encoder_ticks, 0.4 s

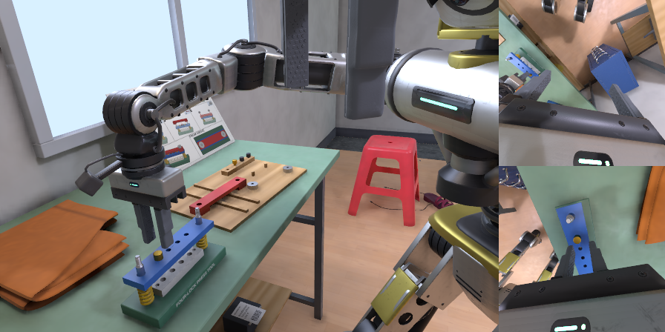R joints 99 17 -103 69 -78 84 -1, 536 -82 111, 0 0 -100, 78 -62 0, 28. L joints 153 37 -118 95 138 -101 50, 361 181 381, 0 0 -100, 0 100 0, 110. Torso joints 330. Base. Camera 462 421 424, -16 -91 -38, -98 20 -7
3179,2241,875,2830,1164,3002,2034,28,3788,2468,701,3130,3620,900,2619,110,330,0,0,2048

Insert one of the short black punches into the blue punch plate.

3209,2435,871,2989,1148,3013,1999,28,3788,2468,701,3130,3620,900,2619,110,330,0,0,2048
